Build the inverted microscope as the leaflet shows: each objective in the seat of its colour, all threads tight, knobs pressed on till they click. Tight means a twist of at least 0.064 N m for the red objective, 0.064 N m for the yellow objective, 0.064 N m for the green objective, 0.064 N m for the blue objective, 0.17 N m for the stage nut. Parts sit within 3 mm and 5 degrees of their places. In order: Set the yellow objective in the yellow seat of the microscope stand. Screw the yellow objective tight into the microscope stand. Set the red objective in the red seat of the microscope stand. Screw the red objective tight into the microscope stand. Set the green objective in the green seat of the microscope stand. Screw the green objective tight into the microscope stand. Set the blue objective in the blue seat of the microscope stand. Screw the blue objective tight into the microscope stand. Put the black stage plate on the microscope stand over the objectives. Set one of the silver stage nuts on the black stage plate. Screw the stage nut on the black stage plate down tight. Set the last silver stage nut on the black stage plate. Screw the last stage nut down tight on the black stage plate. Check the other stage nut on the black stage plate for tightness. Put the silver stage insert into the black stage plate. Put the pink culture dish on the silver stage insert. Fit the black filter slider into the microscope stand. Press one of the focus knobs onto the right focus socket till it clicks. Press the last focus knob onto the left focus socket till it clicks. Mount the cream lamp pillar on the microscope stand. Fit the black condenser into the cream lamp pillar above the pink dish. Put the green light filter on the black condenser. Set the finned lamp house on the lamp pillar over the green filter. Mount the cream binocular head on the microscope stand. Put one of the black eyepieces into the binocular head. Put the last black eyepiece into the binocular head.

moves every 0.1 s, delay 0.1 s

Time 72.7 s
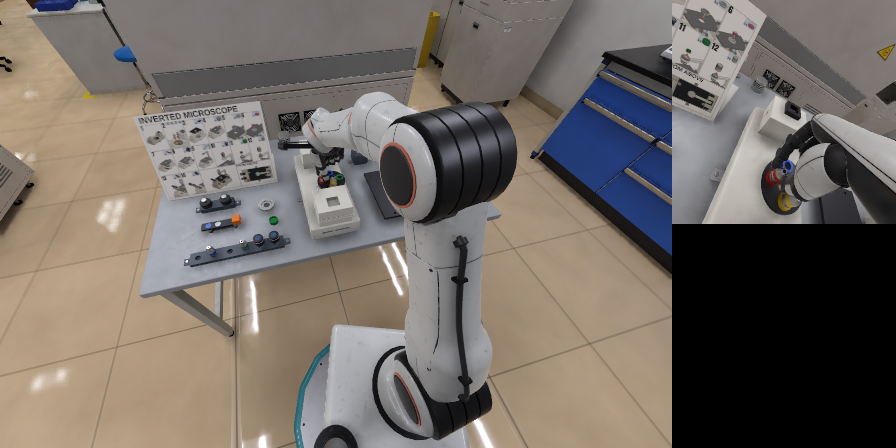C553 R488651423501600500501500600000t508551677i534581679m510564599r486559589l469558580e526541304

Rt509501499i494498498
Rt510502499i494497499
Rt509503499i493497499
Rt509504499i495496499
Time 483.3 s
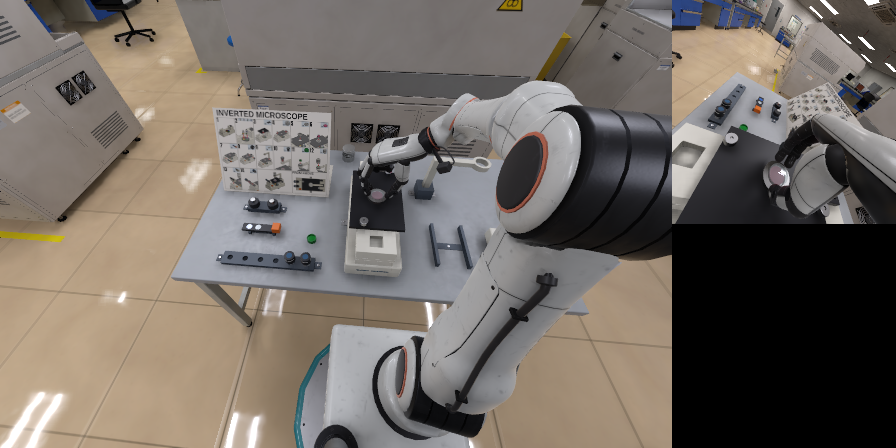C553 R533636382491600499407492535046t521532677i533600679m509599678r486560581l469559574e548534284

Rt500501500r500496506l502496506
Ri501499500r500498507l502496505
Rr500500506l501498504
Rr500501505
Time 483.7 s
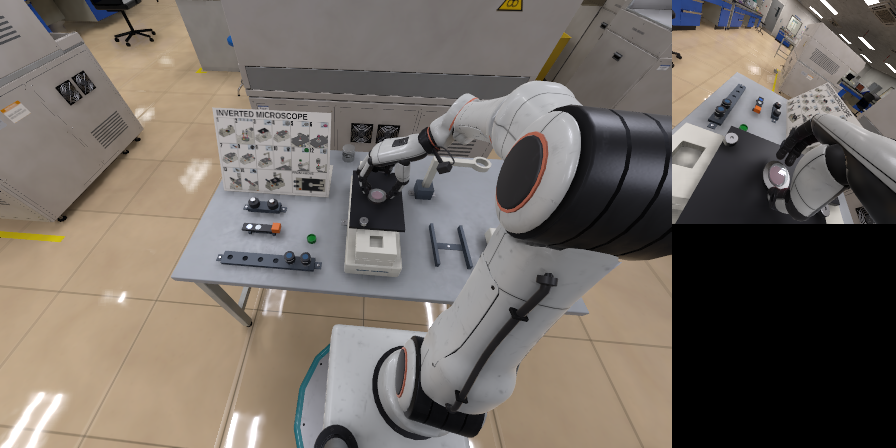C553 R533636382491600499407492535048t521532677i534602678m509601678r486556590l470555581e548534284

Rl500500502
Rl500500502
R501496499
R502488499
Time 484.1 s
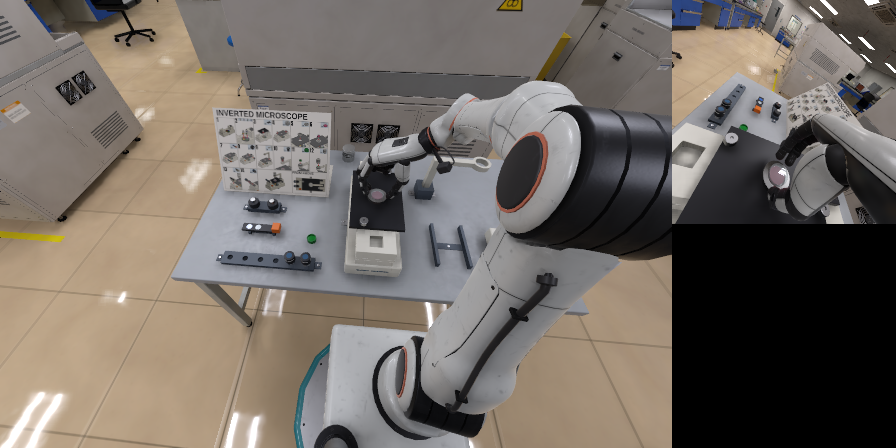C553 R533636382491600499407492535048t521532677i534601678m509601678r486557594l469555584e548534284

R502480499
R501478499
R500483499
R500491500
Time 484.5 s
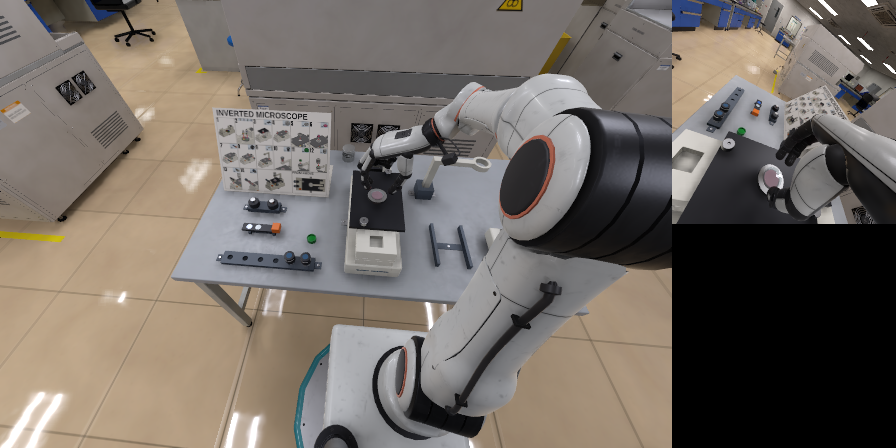C553 R534628381491600499407492535048t521532677i534601678m509601678r486557594l469555584e548533281

hold
hold
hold
B499501500
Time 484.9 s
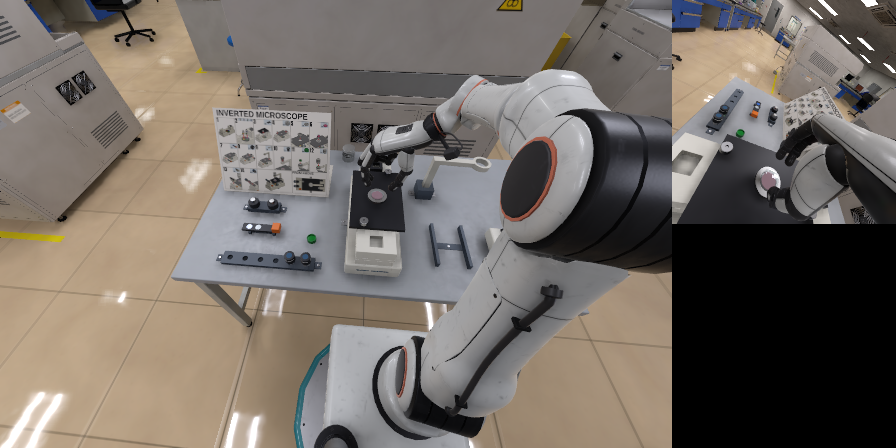C553 R534627382491600499407492535048t521532677i534601678m509601678r486557594l469555584e548533282

B494508500
B486518500
B478529500
B471538500
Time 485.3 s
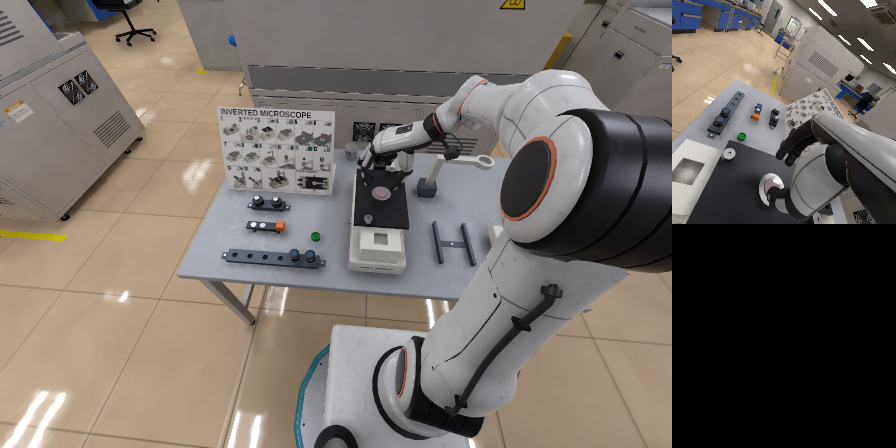C553 R529626379491600499407492536048t521532677i534601678m509601678r486557594l469555584e541532279

B466545500
B464548500
B464548500
B465546500
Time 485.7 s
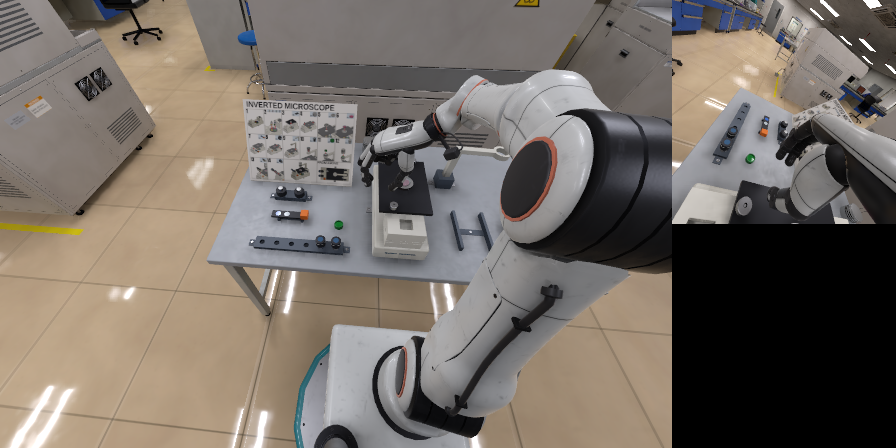C553 R528624378491600499407492535048t521532677i534601678m509601678r486557594l469555584e543530279

B469541501
B475533501
B483523500
B491512500
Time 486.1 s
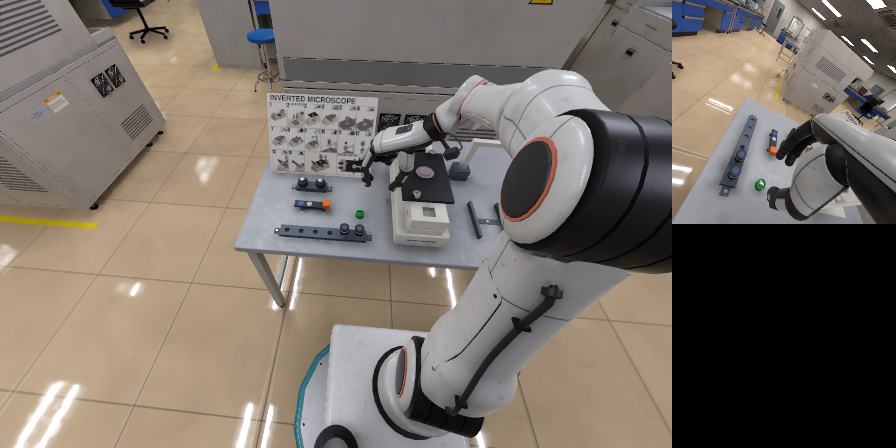C553 R526625381492600499407492535048t521532677i534601678m509601678r486557594l469555584e541532281

hold
hold
hold
R500499499
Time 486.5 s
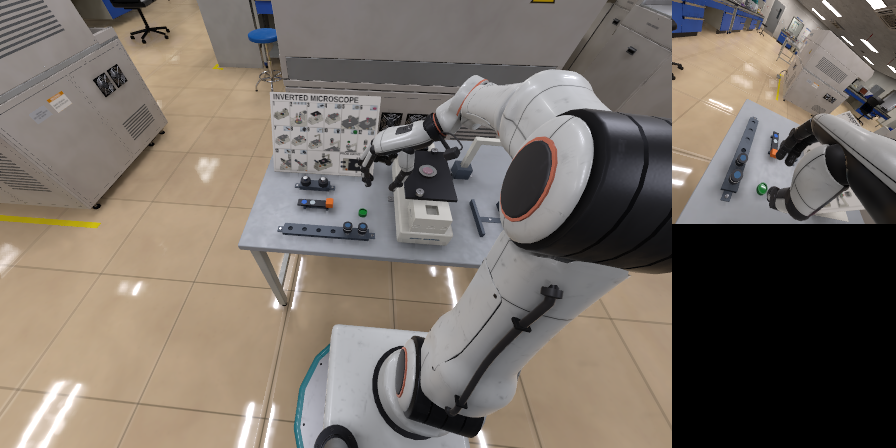C553 R533626379491600499407492535048t521532677i534601678m509601678r486557594l469555584e547532279

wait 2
Ri499501500
Rt500494501i499508501m499493496
Rt500479503i496524503m498475479
Rt500467501i494535500m498466455
Rt501466498i491531497m500474444
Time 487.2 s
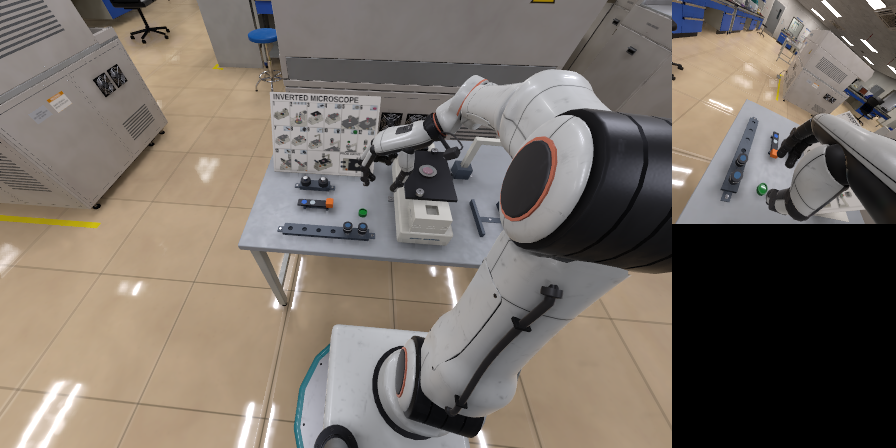C553 R534626379491600499407492535056t521523678i532612681m508589670r486557594l469555584e547532279

Rt501473496i492522495m501488454
Rt500485497m502496481
Rm501498491
Rm500500496
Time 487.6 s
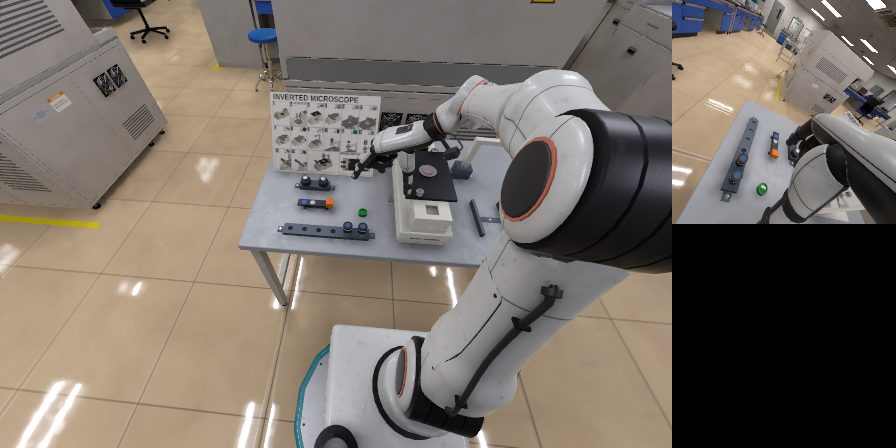C553 R534626379491600499407492535098t521485675i522648676m509562610r486557594l469555584e547532279

hold
hold
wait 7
R496495502500501500500t500503501i499490502
R492493506499503500500t500508502i499484502
